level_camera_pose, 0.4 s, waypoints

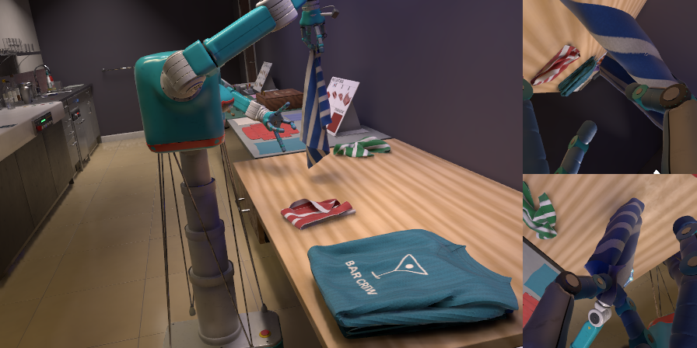R 180 66 1685, 5 99 15, -98 8 -17, 0, tips 0 -6 121, 75 0 122, 0 4 120, -76 0 121. L 63 361 1774, 57 26 -78, 81 1 59, 43, tips 0 28 123, 96 0 109, 0 -28 123, -96 0 108. Base. Camera 1357, -3 29 96, 99 11 0
R545516671505599515402508483000t500500500i500500500m500500500r500500500 L516590694557526422581501559043t500500500i500500500m500500500r500500500 B500500500

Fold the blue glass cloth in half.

Rt500523480m500469470r499500500 L518590681564525427575501566042t500499499m500503499r501500501
